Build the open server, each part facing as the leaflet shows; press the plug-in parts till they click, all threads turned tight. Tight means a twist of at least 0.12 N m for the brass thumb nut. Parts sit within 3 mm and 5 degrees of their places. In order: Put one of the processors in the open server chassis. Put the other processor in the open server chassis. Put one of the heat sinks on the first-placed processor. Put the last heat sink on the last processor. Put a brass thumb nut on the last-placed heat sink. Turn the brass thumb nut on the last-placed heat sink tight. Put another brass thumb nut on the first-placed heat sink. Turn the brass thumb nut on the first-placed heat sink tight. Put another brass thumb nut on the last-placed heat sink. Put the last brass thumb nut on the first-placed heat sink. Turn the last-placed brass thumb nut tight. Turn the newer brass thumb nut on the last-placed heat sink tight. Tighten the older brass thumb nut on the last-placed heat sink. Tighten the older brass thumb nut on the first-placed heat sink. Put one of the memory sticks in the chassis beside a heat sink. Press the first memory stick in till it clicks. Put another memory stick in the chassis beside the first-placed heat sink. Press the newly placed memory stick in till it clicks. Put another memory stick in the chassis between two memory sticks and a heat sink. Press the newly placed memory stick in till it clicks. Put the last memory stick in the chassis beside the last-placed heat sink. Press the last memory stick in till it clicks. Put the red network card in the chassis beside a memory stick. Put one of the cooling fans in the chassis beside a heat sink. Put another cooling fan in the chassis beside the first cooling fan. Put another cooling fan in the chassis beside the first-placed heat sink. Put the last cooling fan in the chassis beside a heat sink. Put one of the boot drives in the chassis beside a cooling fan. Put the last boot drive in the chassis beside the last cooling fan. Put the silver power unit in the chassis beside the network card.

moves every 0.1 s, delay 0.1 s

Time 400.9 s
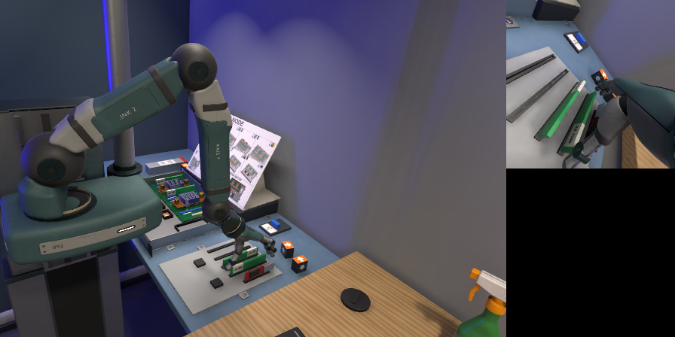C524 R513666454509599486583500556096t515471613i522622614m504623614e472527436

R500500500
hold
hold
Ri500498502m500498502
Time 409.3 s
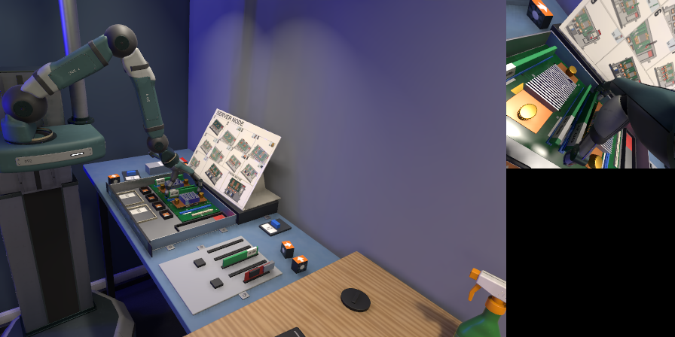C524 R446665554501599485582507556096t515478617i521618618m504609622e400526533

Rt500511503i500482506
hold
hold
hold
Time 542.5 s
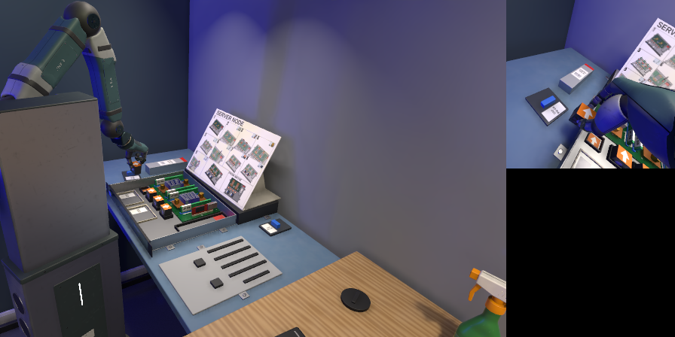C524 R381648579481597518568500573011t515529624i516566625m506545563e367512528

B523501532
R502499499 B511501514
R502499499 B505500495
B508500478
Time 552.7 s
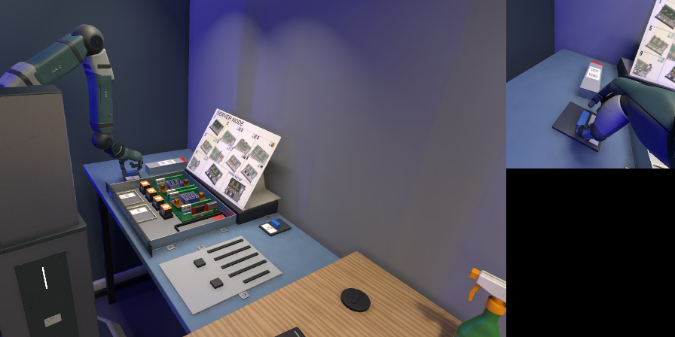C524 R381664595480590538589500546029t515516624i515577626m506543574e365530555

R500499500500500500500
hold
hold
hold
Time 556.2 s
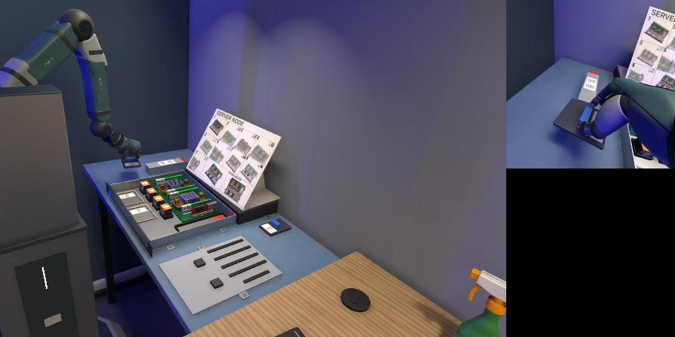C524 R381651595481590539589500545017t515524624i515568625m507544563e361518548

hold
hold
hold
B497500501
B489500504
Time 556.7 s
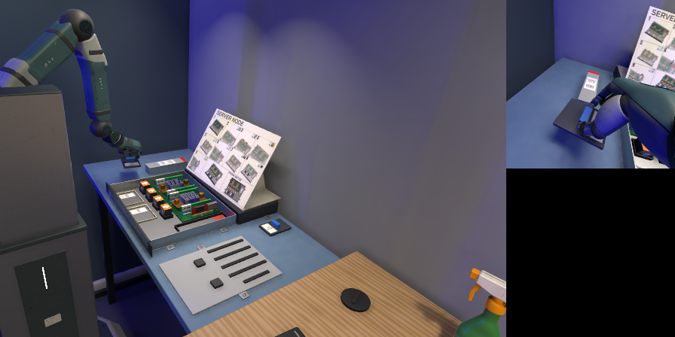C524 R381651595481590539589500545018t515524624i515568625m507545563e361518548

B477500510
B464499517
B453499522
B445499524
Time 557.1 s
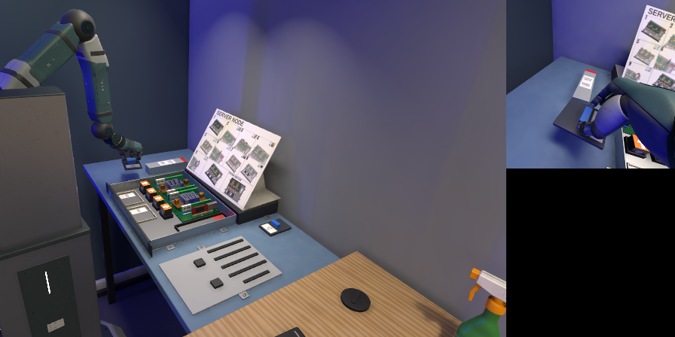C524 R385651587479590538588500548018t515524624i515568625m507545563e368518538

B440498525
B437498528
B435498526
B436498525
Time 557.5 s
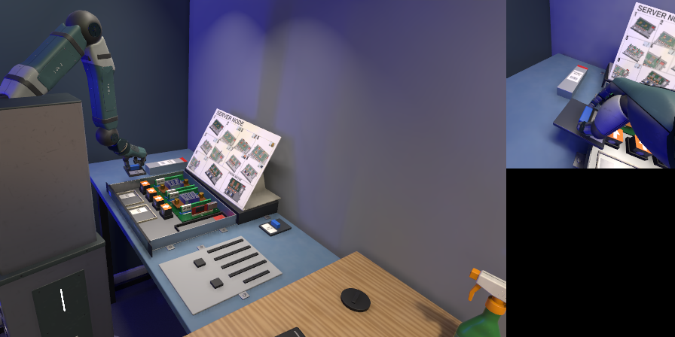C524 R394651571476590537584500555018t515524624i515568625m507545563e381518520

B441498524
B447499521
B456499517
B466499514
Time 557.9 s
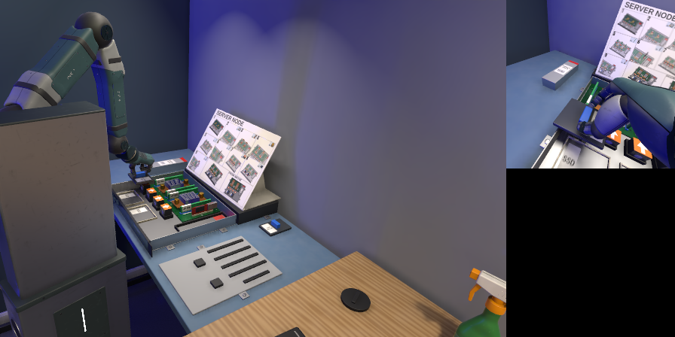C524 R405651557474590535580500560018t515524624i515568625m507545563e394518506

B478499509
B490500503
hold
hold
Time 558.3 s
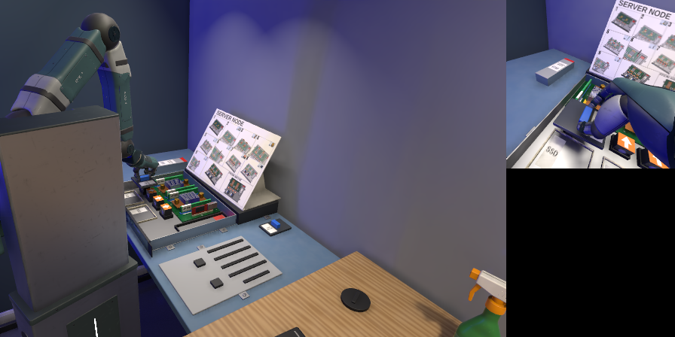C524 R408651552473590535578500562018t515524624i515568625m507545563e397518503

hold
hold
hold
R500500500
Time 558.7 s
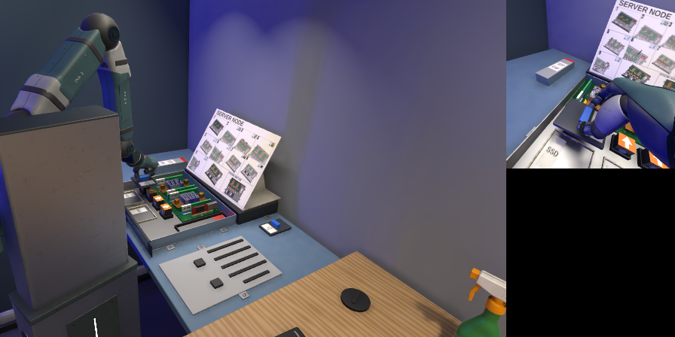C524 R408651553473590534578500562018t515524624i515568625m507545563e397518503

hold
hold
hold
R500492499497497498500
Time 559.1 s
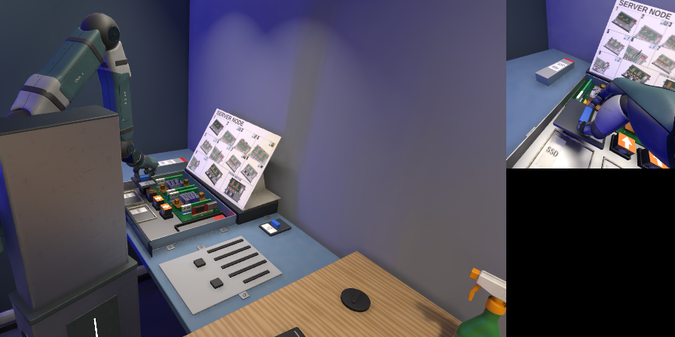C524 R408651553473590534578500562018t515524624i515568625m507545563e397518503

R500486497492492495500
R501488495487486491500
R501494494484481490500
R501498494482479490500
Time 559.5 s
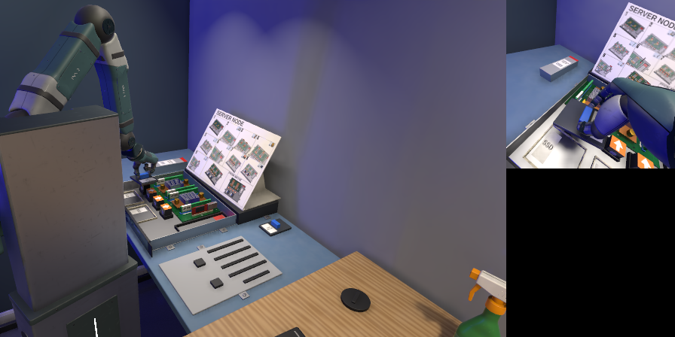C524 R408648550478596518568503573018t515524624i515568625m507545563e395512497

R501499494482477490500
R501499493483476491500
R500500493484476492500
R500500493484475494500
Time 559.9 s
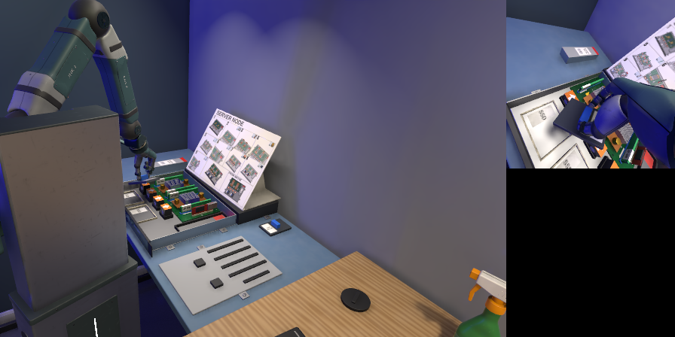C524 R409648546490599486541517590018t515524624i515568625m507545563e394510495

R500500493484475495500
R500500492484474496500
R500501492485474497500
R500501492486473498500
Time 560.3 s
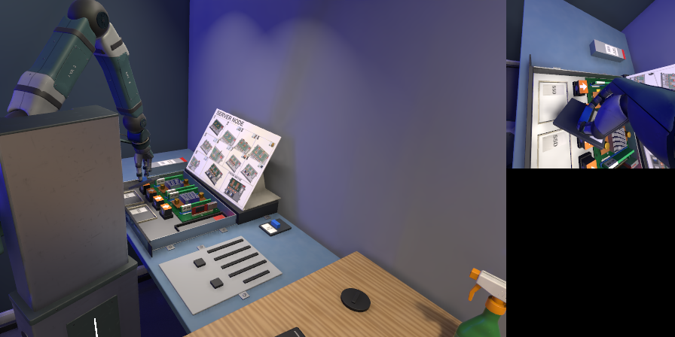C524 R410648542507592462507537593018t515524624i515568625m507545563e393511496

R500501491486473499500
R501500491486473500500
R501500491487473502500
R500501490487473503500
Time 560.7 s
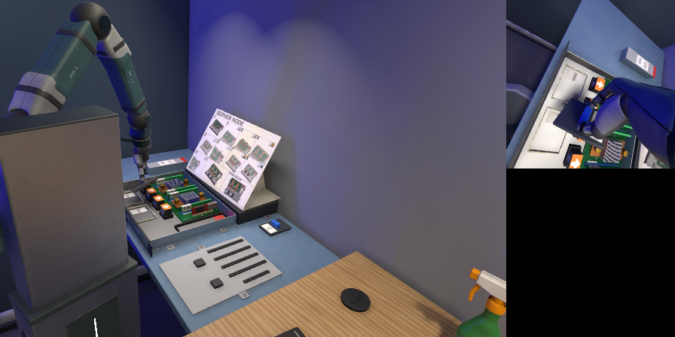C524 R411647538525583451472555579018t515524624i515568625m507545563e394513499

R500501490487473504500
R501501490488473505500
R501500490488473506500
R501500489488473508500
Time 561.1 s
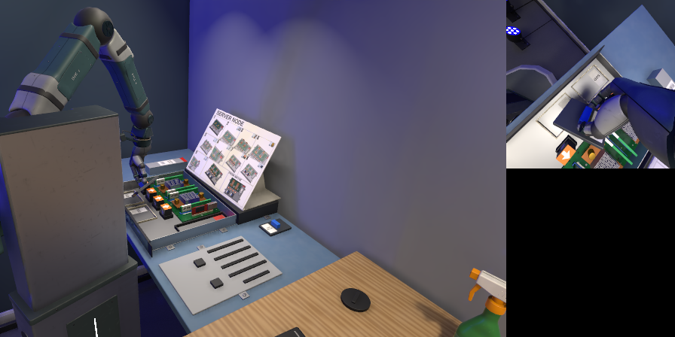C524 R412648533541576450438564545018t515524624i515568625m507545563e394516502

R501500489489473509500
R502500489489473510500
R502500488489474512500
R502500489490475513500
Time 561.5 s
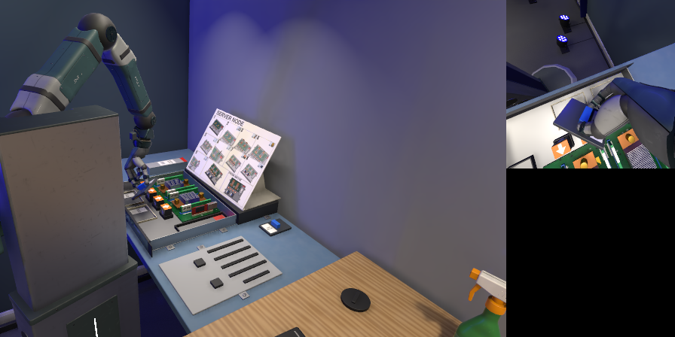C524 R412648528548575455419558511018t515524624i515568625m507545563e396520505

R502499489490476514500
R502499489490476516500
R502499489491477518500
R503499489492478519500
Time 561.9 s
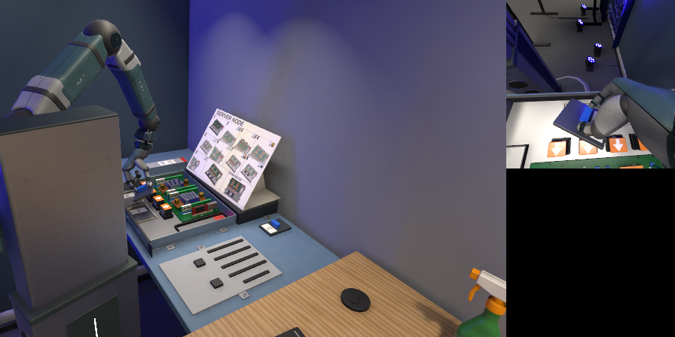C524 R413648524545581462411537473018t515524624i515568625m507545563e398524508

R503502489492479520500
R503515490493482519500
R502530492495485517500
R501537495497491511500
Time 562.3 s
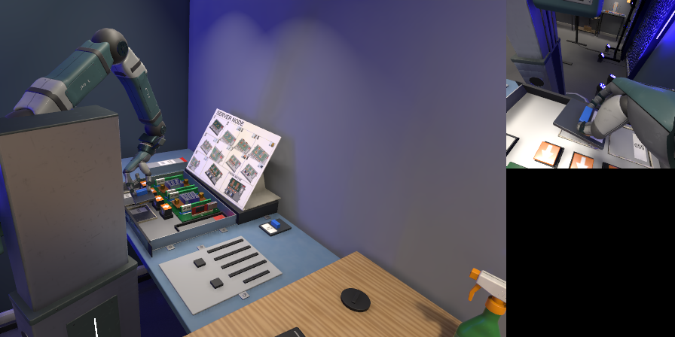C524 R414654519529589465418505443018t515524624i515568625m507545563e403533512

R500535498498496505500
R499522499
hold
R500500500
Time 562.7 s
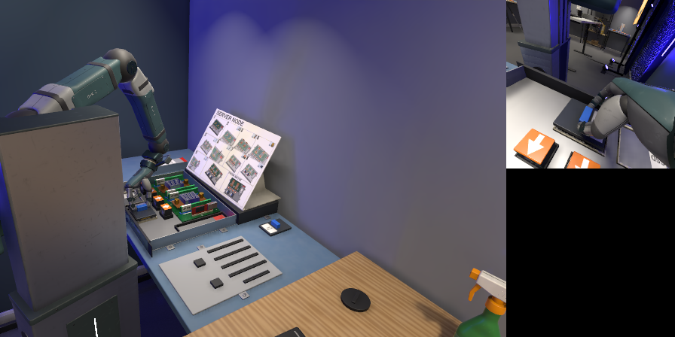C524 R414664518526590464420500440018t515524624i515568625m507545563e404542516

hold
hold
hold
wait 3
R498500502
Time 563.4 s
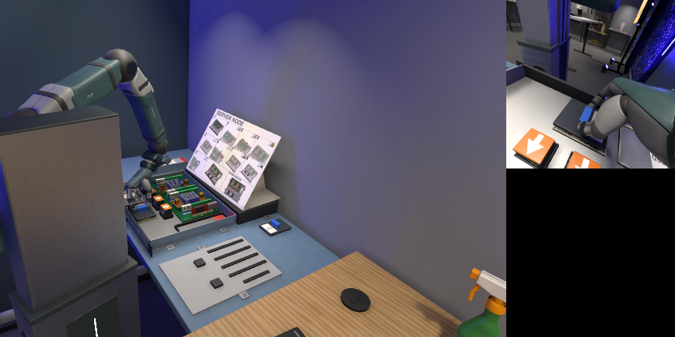C524 R414664518526590465420500440018t515524624i515568625m507545563e404542516

R497501504
hold
R499502501500500500500t501525492
R500504500
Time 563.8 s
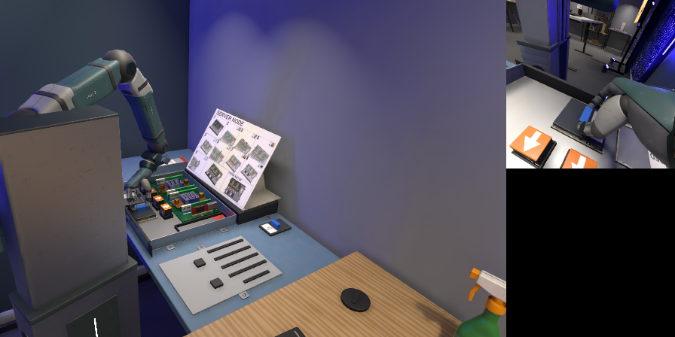C524 R414665519527589464420500440018t515524624i515568625m507545563e404543516

R500506500
hold
R500502500
R500501500500500500500
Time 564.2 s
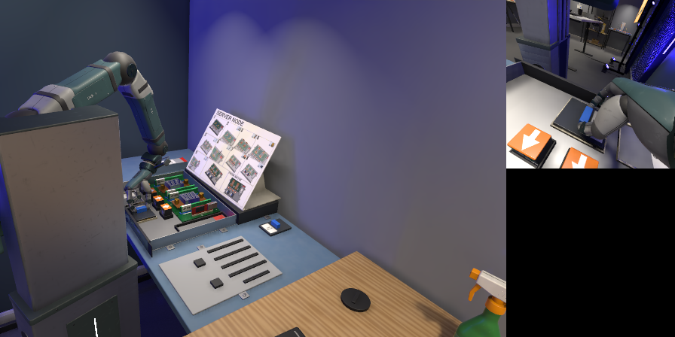C524 R414666519527589464420500440018t514524624i515568625m507545563e404544517

hold
hold
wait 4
R499504500
R499508499
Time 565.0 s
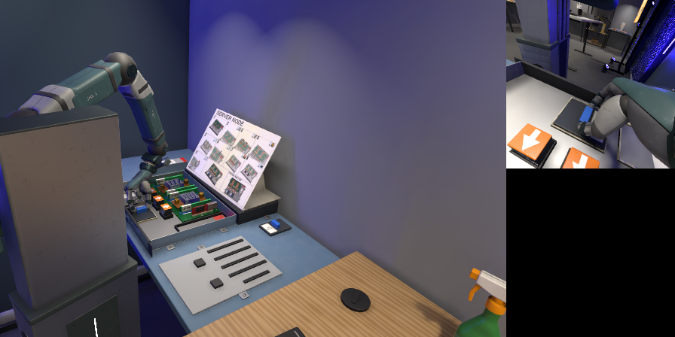C524 R414667519527589464420500440018t515524624i515568625m507545563e404545517

R499511499
R499513498t502525493
R500514498
hold
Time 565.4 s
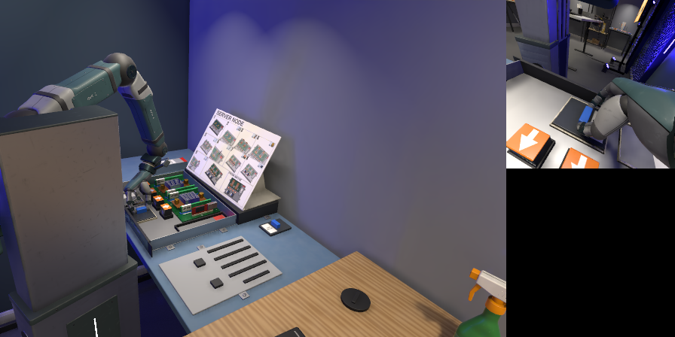C524 R413667519528589464420501440018t516522624i515567624m507545563e404545517

R501512498
R501511498
R502506499
R503501500
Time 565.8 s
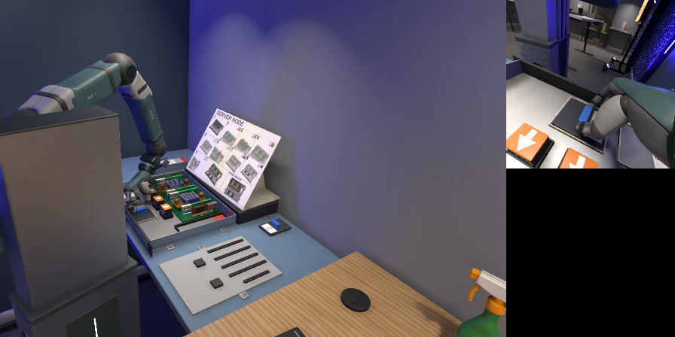C524 R413667519528589465420501440019t517522624i515566624m507545563e403545517

R503500500
R502500500
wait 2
R501501500t501513497i502487497
Rt500499500i500499500
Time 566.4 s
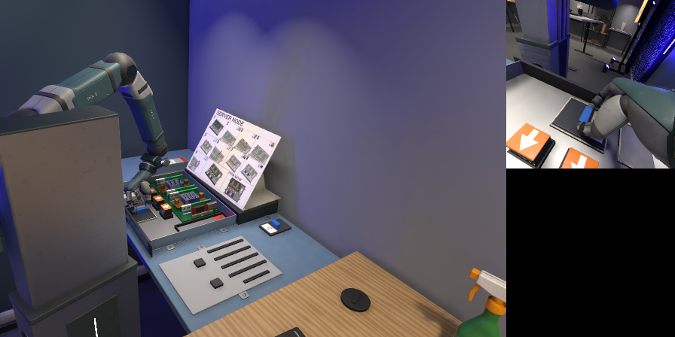C524 R413667519527589464420500440018t515523624i515568625m507545563e404545517

Rt500498500i500502500
Rt500496500i500503500
Rt500496500i500503500
R500500500
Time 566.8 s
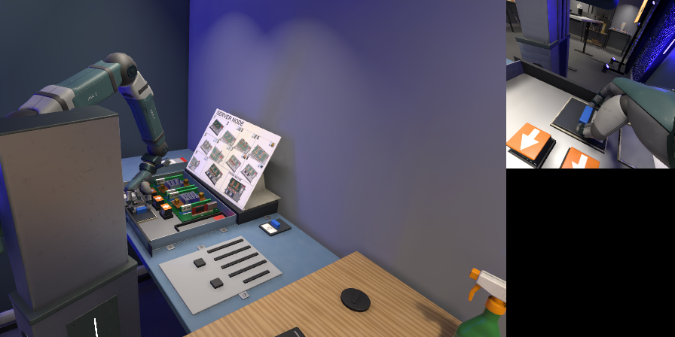C524 R414667519527589464420500440024t515518624i515571625m507545563e404545517

hold
hold
Ri500501500m500499503
hold
R500495500
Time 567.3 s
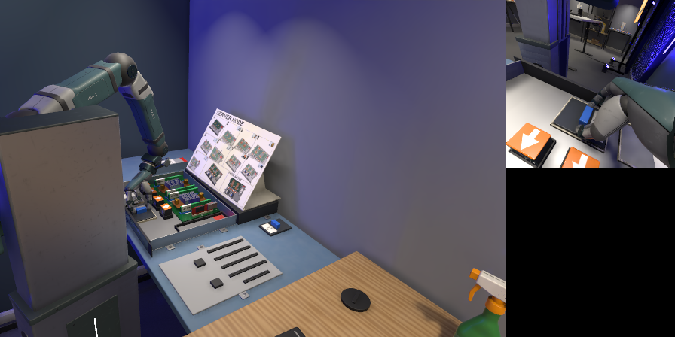C524 R414667519527589464420500440026t515517624i514573625m507544565e404545517

R500487500
R500482500t500501500i500501500m500500504
R499481499i500502500m500500506
R500485500m500500506
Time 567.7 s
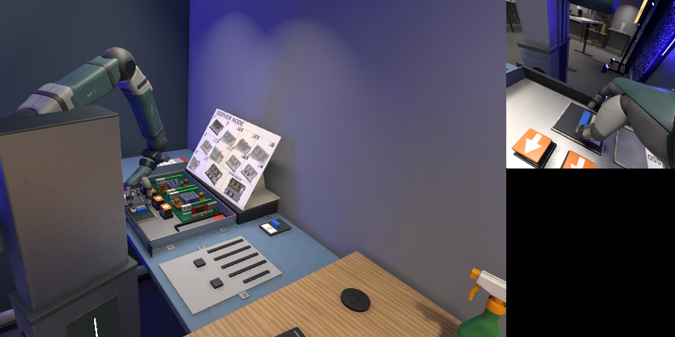C524 R414660519527589464420500440026t515518624i514574625m507543569e403539515

R500492500i501501500m500500504
Rm500500503
hold
hold
hold
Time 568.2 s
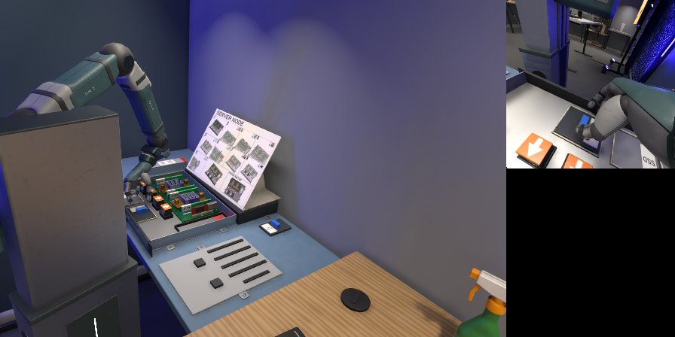C524 R414658519527589464420500440026t515518624i515575625m507543574e403538514

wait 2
R500501499503496503500t500505500i500497500
R500502498506492507500
R501502498508489509500i500497500
R501502498508488509500t500503500i500497500
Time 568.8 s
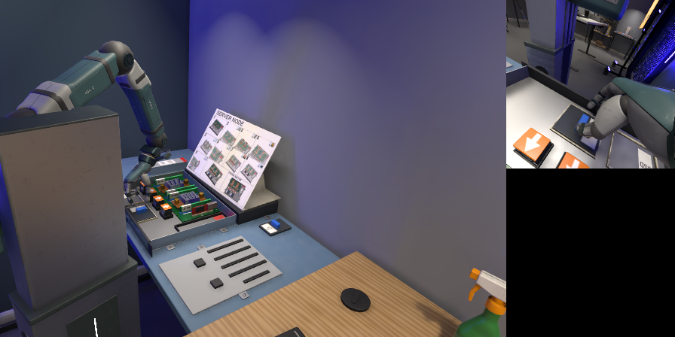C524 R414659519523594474427499432020t515522624i515572625m507543574e403535513

R501502497508488509500t500503500i500497500
R501502498509488509500t500503500i500497500
R501503498508488508500t500503500i500497500
R500502498507490507500t500503500i500497500
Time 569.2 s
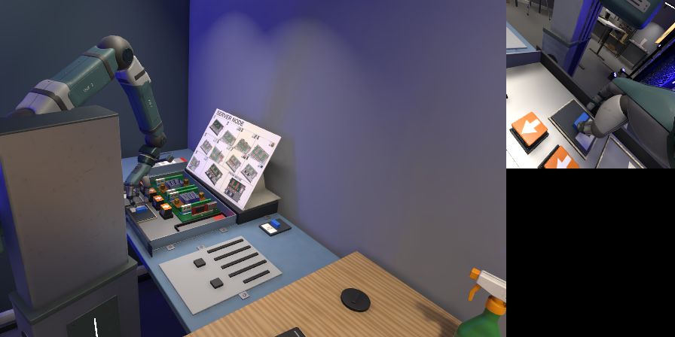C524 R414661519514598489440500420015t516526624i516568625m507543574e404532511

R500501499504494504500t500503500i500497500
Rt500498500i500497500
Ri500497500
Ri499499500
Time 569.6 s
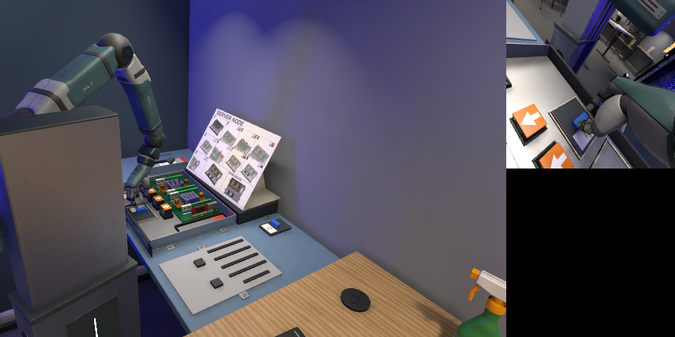C524 R414661519511599494444501417014t515525624i516565625m507543574e404531510

Rt500507499i500496499m500500499
Rt500504500i500497500m499500500
Rt500504500
Rt500503501i500498501m500500501
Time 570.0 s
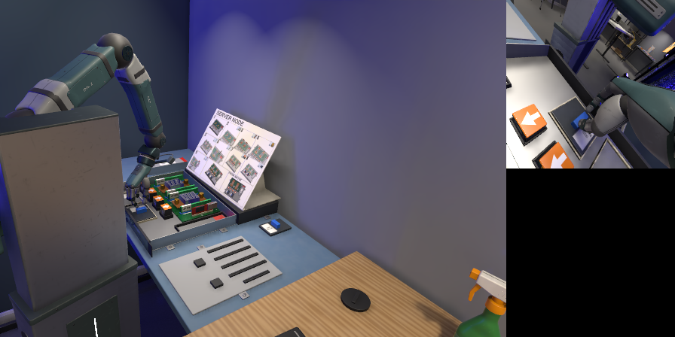C524 R413661519511599494444501417008t516529624i516562625m506543574e404531510

Ri500497500
Rt499504500i500495500
Rt499505500i500495500
Rt500505500i501495500
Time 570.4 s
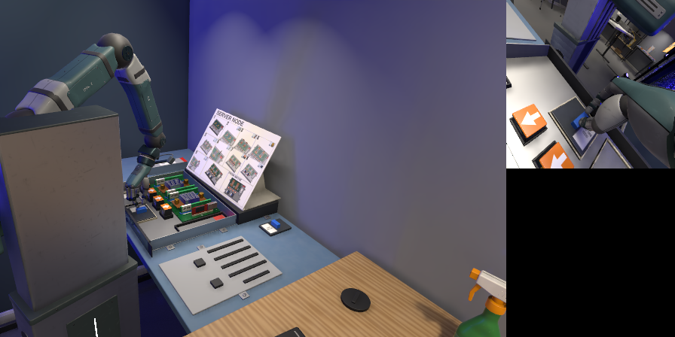C524 R413661519511599494444501417000t515535625i516557626m506543574e404531510

Rt500505500i501495500
Rt500505500i501495500
R500497500t500489500i499511500
R500492500t500478500i498524500
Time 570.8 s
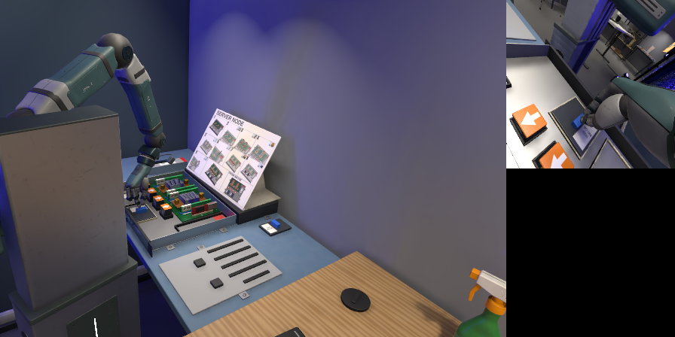C524 R414660519511599494444501417003t515533625i516559626m506543575e404531510

R500487500
R500485500
R500488499i500504499
R500494500
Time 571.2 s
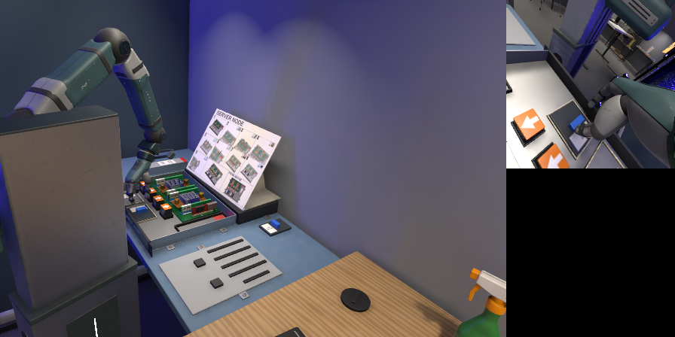C524 R414655518511599494444501417028t515517625i515577626m506543575e403526507

hold
hold
hold
B501500498
B504500493
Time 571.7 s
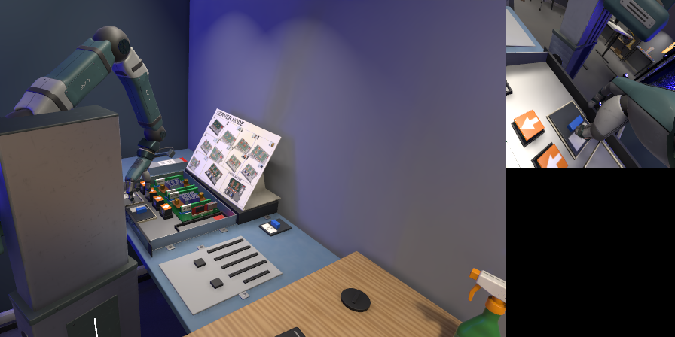C524 R414655519511599494444501417029t515516625i515577625m506543575e403526507

B509500485
B515500476
B521499467
B526499459
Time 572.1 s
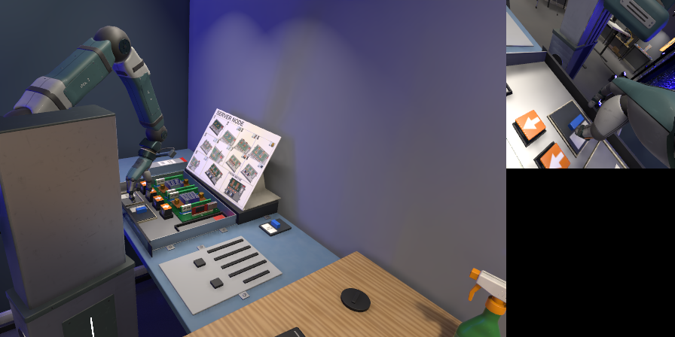C524 R414655520510599493440501420029t515516625i515577625m506543575e403526510

R500500500 B530499452
B534498446
B538498438
B542497434
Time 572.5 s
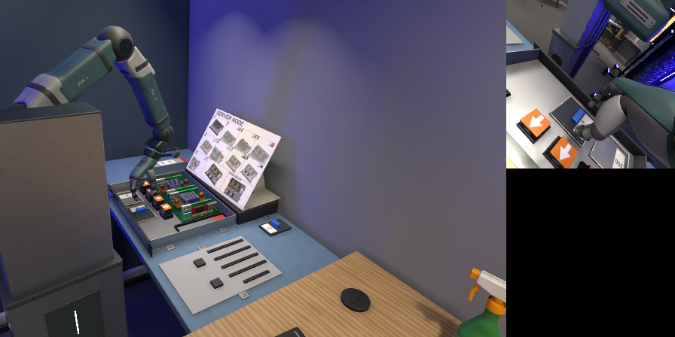C524 R418655524509599492427501432029t515516625i515577625m506543575e404526516

B545497430
B547497426
R501500500 B549496422
B551496418
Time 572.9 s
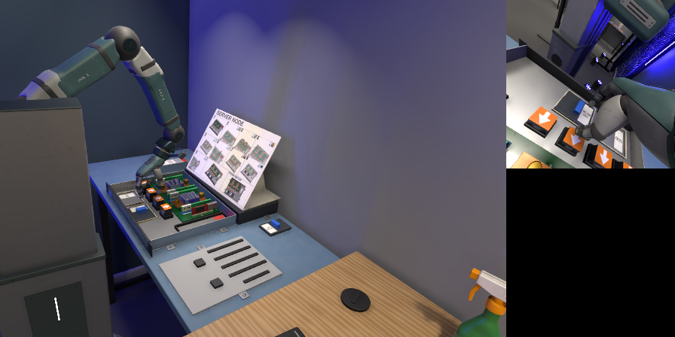C524 R421655528507599490415501447029t515516625i515577625m506543575e408526523

B552496419
B553496418
B553496417
B552496418
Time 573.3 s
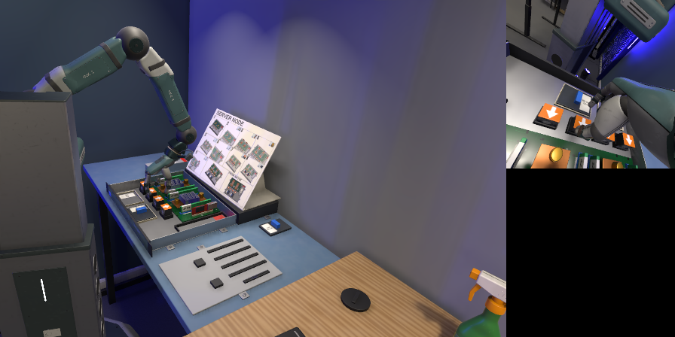C524 R429655533504599488404501473029t515516625i515577625m506543575e413526531

B550496421
B548496424
B546496428
B544496432
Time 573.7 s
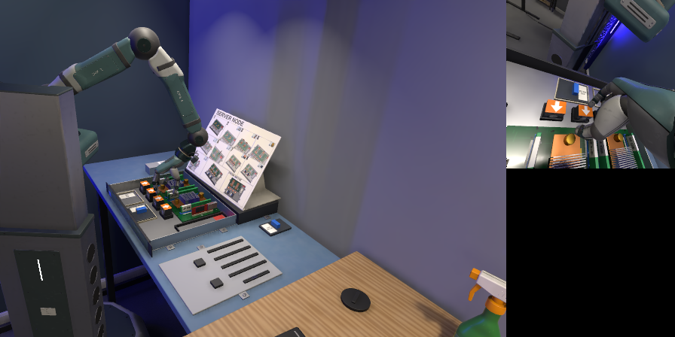C524 R436655535501599488400501496029t515516625i515577625m506543575e420526537

B541497438
B537497444
B532498450
R500500500 B527498457
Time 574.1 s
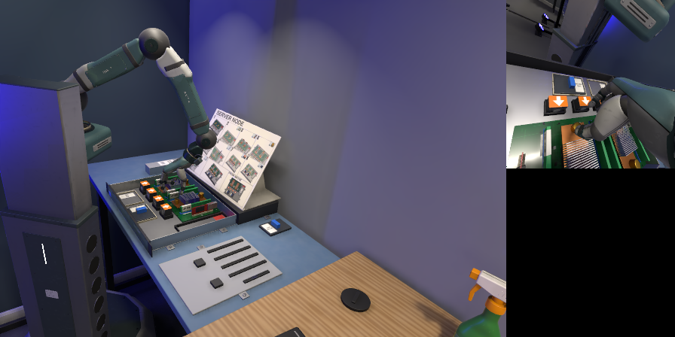C524 R441655535499599488401501512029t515516625i515577625m506543575e426526540

B523498465
B518498472
B513499481
R499500500 B507499489
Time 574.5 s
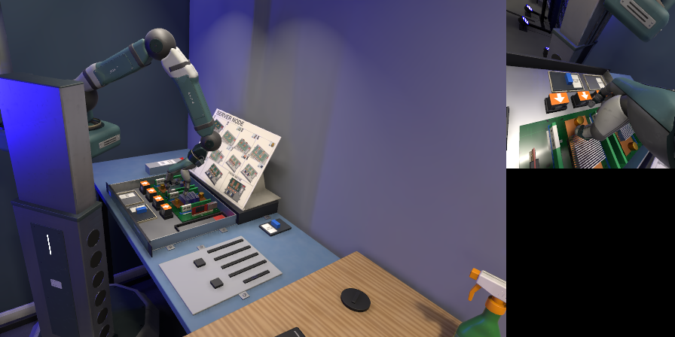C524 R444655536498599488402501522029t515516625i515577625m506543575e429526542

hold
hold
R500484500 B500500500
R501467500499501499500
